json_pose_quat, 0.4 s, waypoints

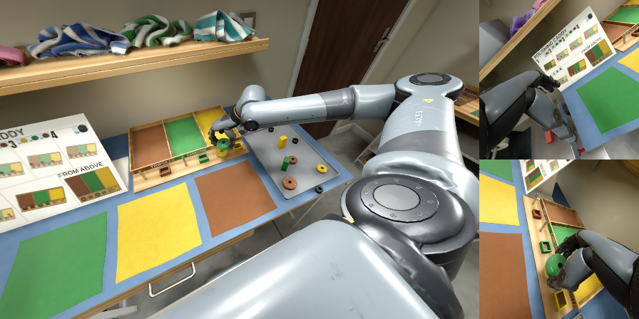R 544 -168 935, 0 1 -100, 69 72 0, 49, tips 17 13 124, 26 78 125, 6 80 124, -13 42 57. L 321 566 1106, 1 0 -100, -100 1 -1, 96, tips 17 13 122, 29 -106 123, 6 -107 125, -18 -107 121. Base. Head -26 52. Camera 118 -33 1391, 56 -27 -78, -44 -90 0
{"right": {"position": [0.544, -0.168, 0.935], "rotation": [0.002, -0.372, -0.928, -0.003], "gripper": 0.049, "thumb": [0.017, 0.013, 0.124], "index": [0.026, 0.078, 0.125], "middle": [0.006, 0.080, 0.124], "ring": [-0.013, 0.042, 0.057]}, "left": {"position": [0.321, 0.566, 1.106], "rotation": [0.001, -0.704, 0.710, -0.003], "gripper": 0.096, "thumb": [0.017, 0.013, 0.122], "index": [0.029, -0.106, 0.123], "middle": [0.006, -0.107, 0.125], "ring": [-0.018, -0.107, 0.121]}, "base": [0.000, 0.000, 0.000], "head": [-0.452, 0.902]}

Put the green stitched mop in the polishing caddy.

{"right": {"position": [0.579, -0.012, 0.930], "rotation": [0.002, -0.244, -0.970, -0.004], "gripper": 0.034, "thumb": [0.018, 0.033, 0.121], "index": [0.025, 0.069, 0.124], "middle": [0.006, 0.069, 0.122], "ring": [-0.013, 0.041, 0.058]}, "head": [-0.449, 0.901]}
